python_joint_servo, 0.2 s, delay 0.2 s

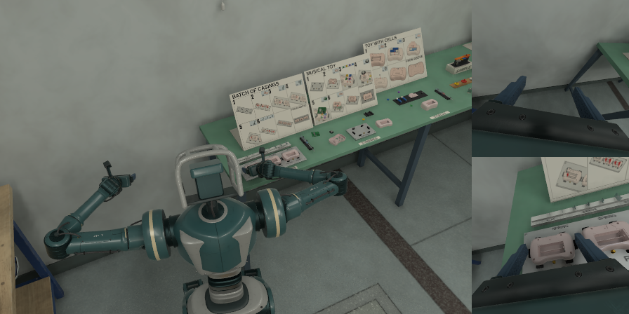R joints 70 71 -86 125 -150 47 64, 513 -245 852, 78 19 -60, 22 -97 -1, 93. L joints 24 102 -24 129 -120 36 47, 475 362 970, 82 -11 -56, -14 -99 -1, 92. Torso joints 287. Base. Camera -866 30 2242, 72 -10 -68, -19 -98 -6
right.servo_j([1.230, 1.235, -1.499, 2.181, -2.618, 0.826, 1.116])
right.gripper.move(0.093)
left.servo_j([0.411, 1.774, -0.423, 2.249, -2.087, 0.629, 0.817])
left.gripper.move(0.092)
torso.move(0.287)
base.move(0.000, 0.000, 0.000)

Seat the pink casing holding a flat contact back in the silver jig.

right.servo_j([1.322, 1.242, -1.550, 2.197, -2.567, 0.841, 1.109])
left.servo_j([0.412, 1.776, -0.419, 2.249, -2.080, 0.630, 0.813])
torso.move(0.286)
